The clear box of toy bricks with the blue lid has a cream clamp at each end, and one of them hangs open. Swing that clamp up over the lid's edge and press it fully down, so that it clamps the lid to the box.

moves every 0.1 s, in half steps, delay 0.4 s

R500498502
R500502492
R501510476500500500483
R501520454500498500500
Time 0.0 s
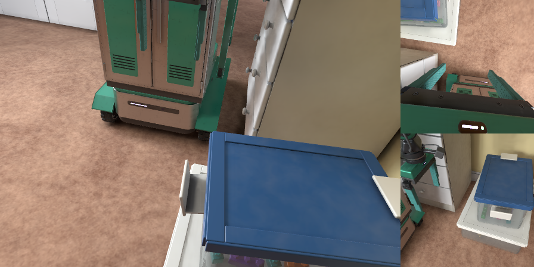C540 R488569409500600500402500518128e484395399

R499530436500496500460
R498538422500496500460
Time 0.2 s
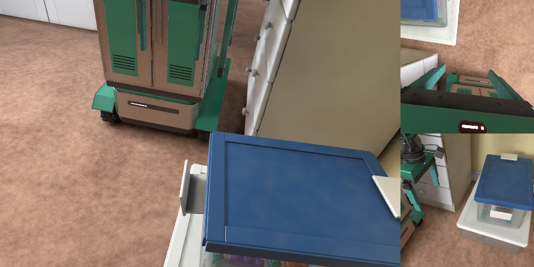C540 R488569409500600500402500518128e484395399

R499542410498496500460
R499546404498496500464
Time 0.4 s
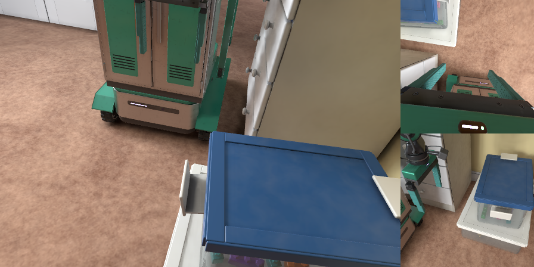C540 R488571404500600500401500517128e483397398

R499548404498496500463
R499550402
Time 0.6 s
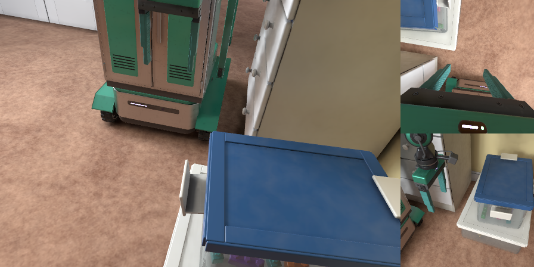C540 R488574398500600500401500516088e482399397

R499550404500498500477
R499552402500496500500
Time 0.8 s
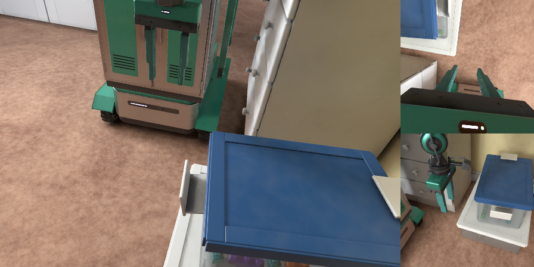C540 R488579388500600500401500514052e481403394

R501548406498496500500
R501548406498496500500
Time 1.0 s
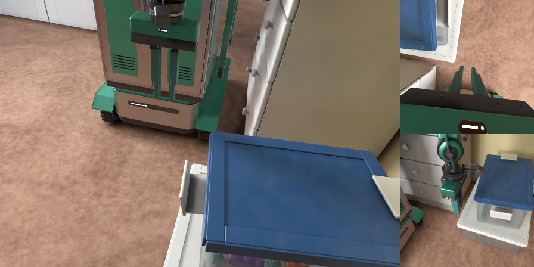C540 R488585377500600500401500513022e480409392

R499548408498496500500
R499544416498496500500
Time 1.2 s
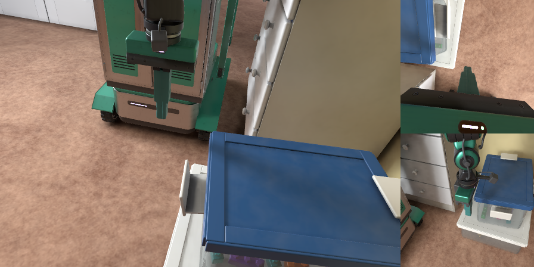C540 R488592364500600501401500512000e479419388

R500534432
R501526446498498500500
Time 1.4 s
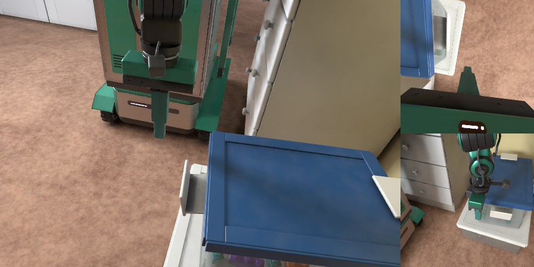C540 R488597354500600501401500510000e478427386

R500518462
R501512476
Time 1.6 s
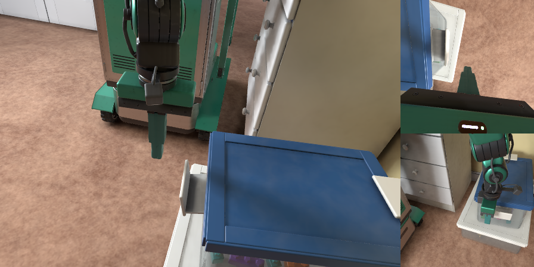C540 R488601347500600501400500509000e478431385

R501504490
hold
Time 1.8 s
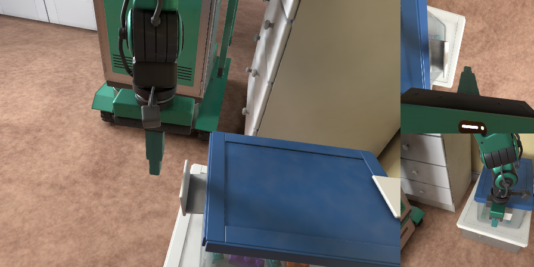C540 R487605339500600501400500508000e478440384

hold
hold
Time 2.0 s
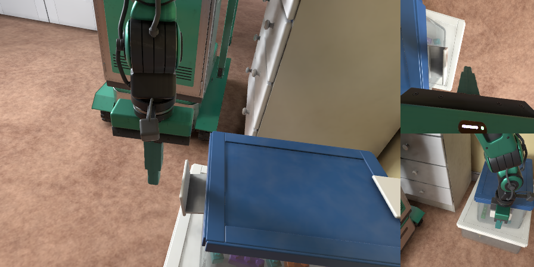C540 R487607336500600501400500508000e477443383

hold
hold
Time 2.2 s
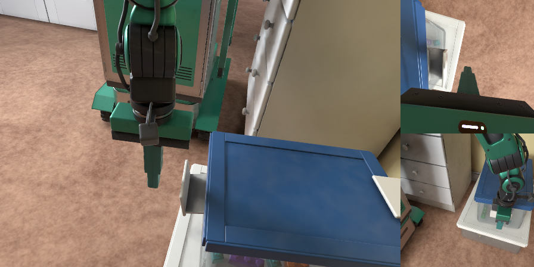C540 R487607335500600500400500508000e477443383

R502496504
R502494504
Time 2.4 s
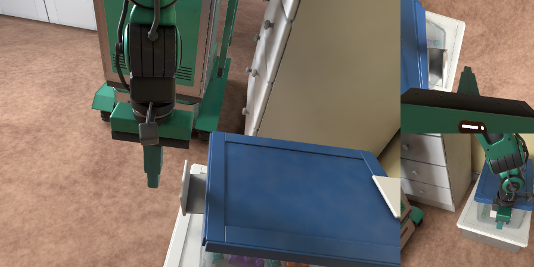C540 R487607335500600500400500508000e477443383

hold
hold
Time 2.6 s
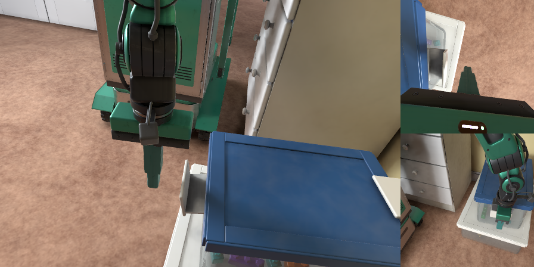C540 R488607335500600500400500508000e477443383

R502498502
R514500501
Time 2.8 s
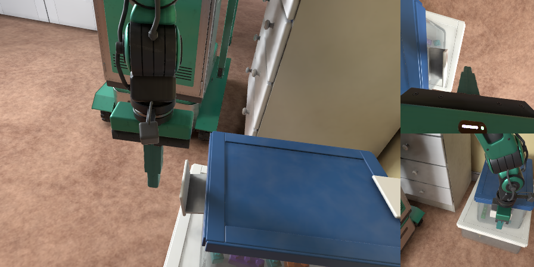C540 R488607336500600500400500508000e477443383

R526502501
R538502500
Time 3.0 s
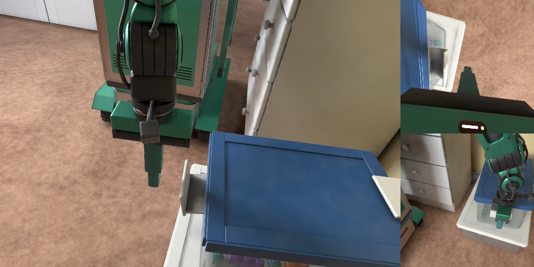C540 R488607335500600500400500508000e478443384

R540500498
R536492500
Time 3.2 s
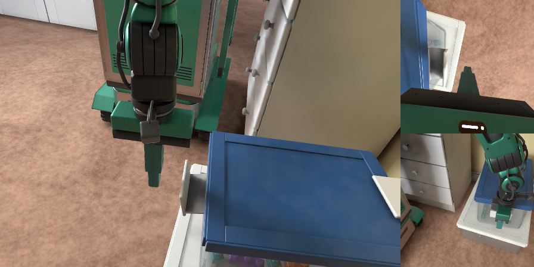C540 R489607335500600500400500508000e478443384

R526480499
R520466499
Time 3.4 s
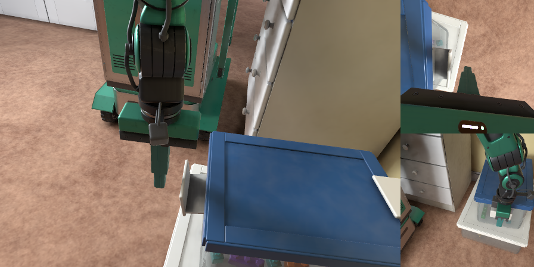C540 R493607335500600500400500508000e480444384

R522458501
R522454501
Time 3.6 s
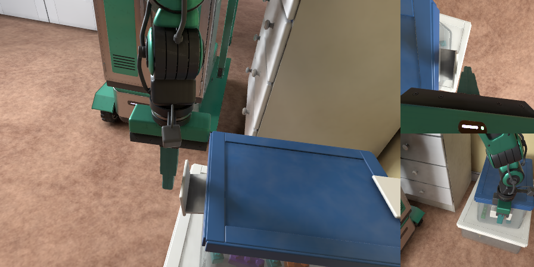C540 R497607335500600500400500508000e483444384

R524456501
R528458500
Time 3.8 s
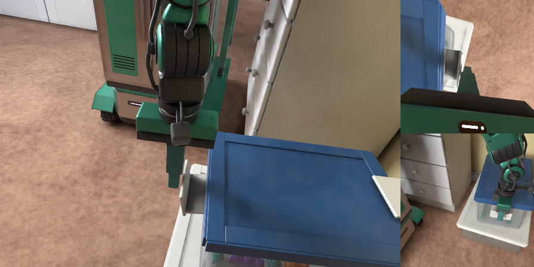C540 R498605335500600500400500508000e483443385

R532464498
R536472498
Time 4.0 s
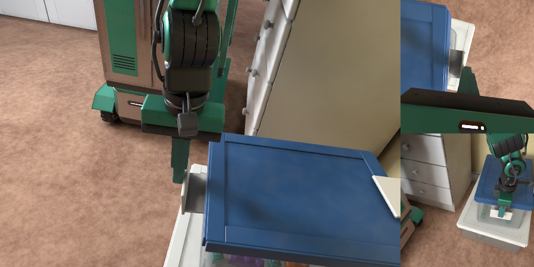C540 R501600335500600500400500508000e485438385

R540480498
R544486500
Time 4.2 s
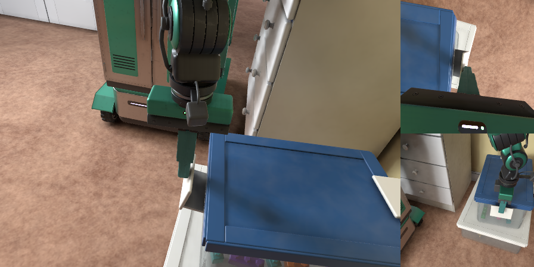C540 R504595335500600500400500508000e486435386

R542492500
R538498498
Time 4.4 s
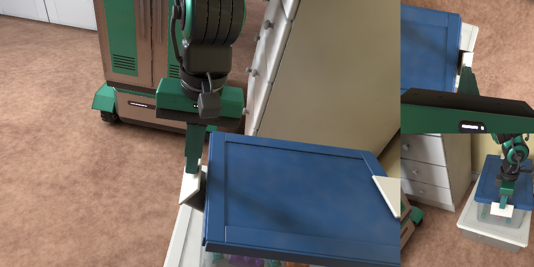C540 R507593334500600500400500508000e487433387

R536502498
R530504500
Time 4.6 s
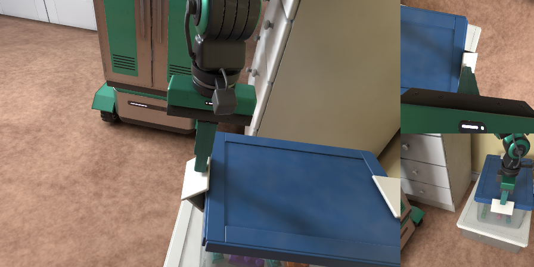C540 R511591334500600500400500508000e489432387

R524506501
R516508501
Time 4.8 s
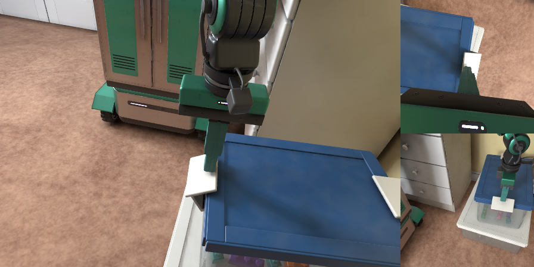C540 R515591334500600500400500508000e491433388

R510508501
R504508500
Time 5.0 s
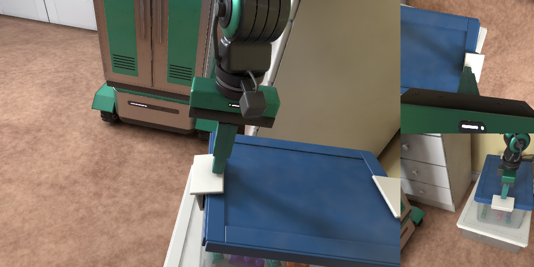C540 R520592333500600500400500508000e494435389

R502506502
R502508502
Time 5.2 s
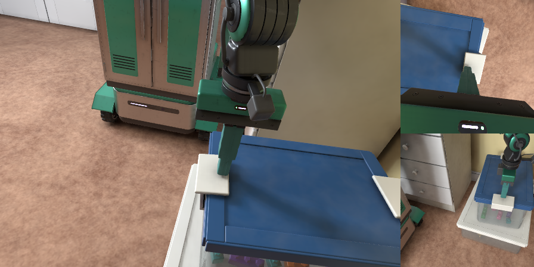C540 R522593333500600500400500508000e496437389

hold
hold
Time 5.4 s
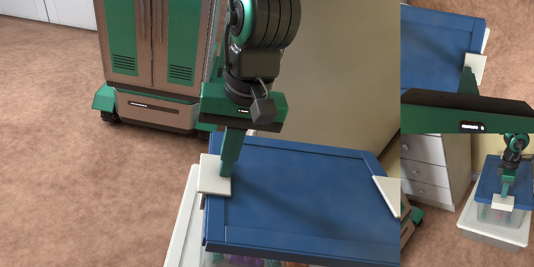C540 R522593333500600500400500508000e496437389

R500492502
R498474502498500500540
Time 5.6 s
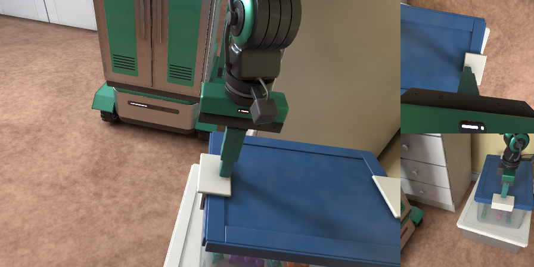C540 R522593333500600500400499508000e496437389

R492448502498500500540
R484428503500500500540
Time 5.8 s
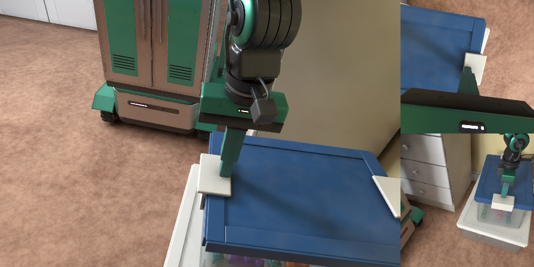C540 R522593333499600500400499508000e496437389

R470418504500500500540
R462416504500500500540
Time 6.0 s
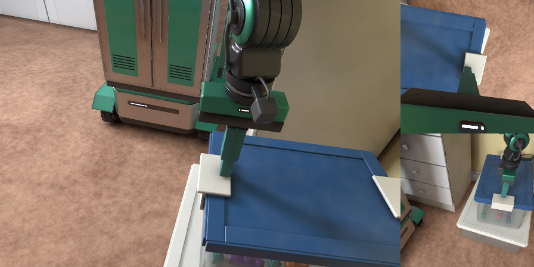C540 R522591333500600500400500508000e496435389

R458424504502500500540
R458434504502500500540
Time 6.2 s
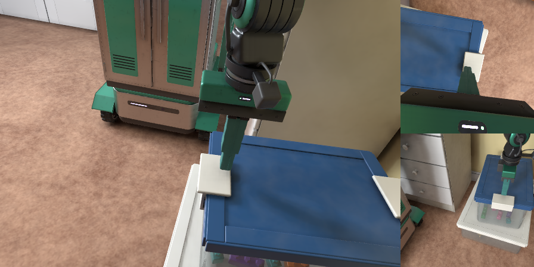C540 R521586333500600499400500508000e495432389

R468456504500500500540
R476470503500500500539
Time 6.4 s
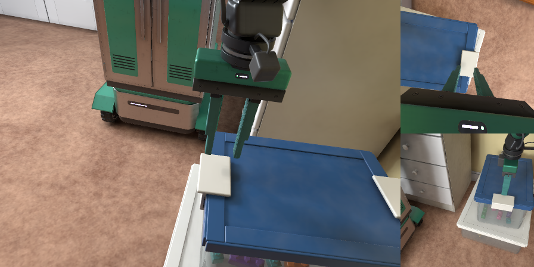C540 R517578334500600499400500508049e493424390

R488486503
hold
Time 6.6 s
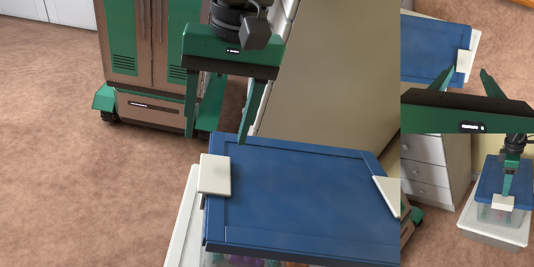C540 R512569334500600500400500508090e488413392

hold
hold
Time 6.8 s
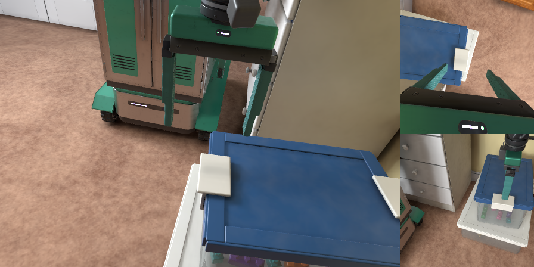C540 R509566334500600499400500508128e486410393

hold
hold
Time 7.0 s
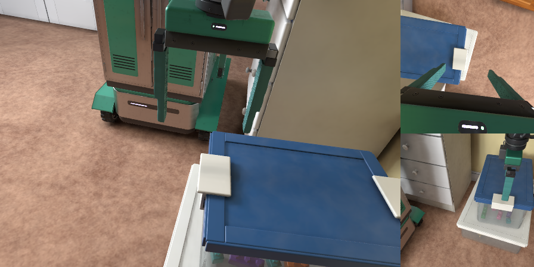C540 R509565334500600500400500508128e486409393

hold
hold
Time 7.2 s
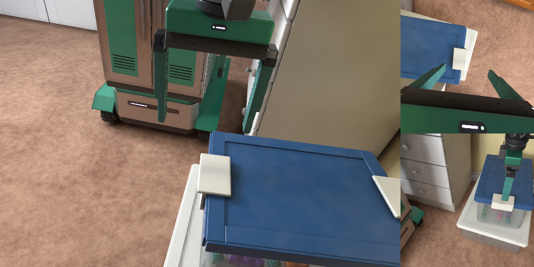C540 R509565334500600500400500508128e486410393

hold
hold
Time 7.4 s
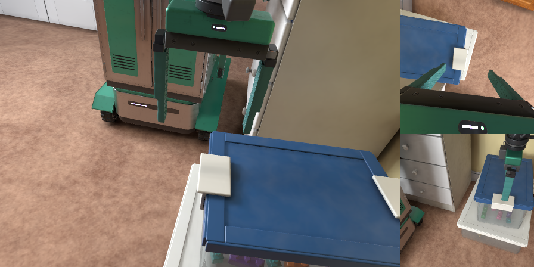C540 R509565334500600500400500508128e486410393

hold
hold
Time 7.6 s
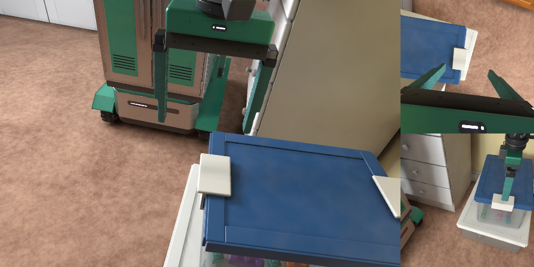C540 R509565334500600500400500508128e486410393

hold
hold
